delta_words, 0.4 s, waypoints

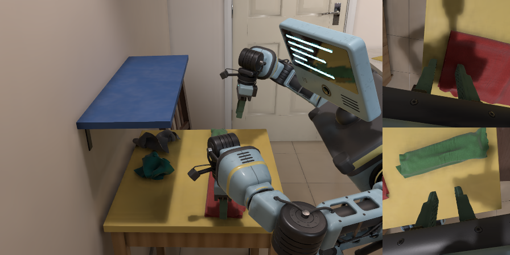R 155 573 1292, -19 98 1, 6 0 100, 29. L 63 692 867, -1 100 0, 12 0 99, 33. Base. Camera 715, -2 44 90, 100 5 0

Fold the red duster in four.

R right 0 L down 9 away 1 tipaway 2 B500500500
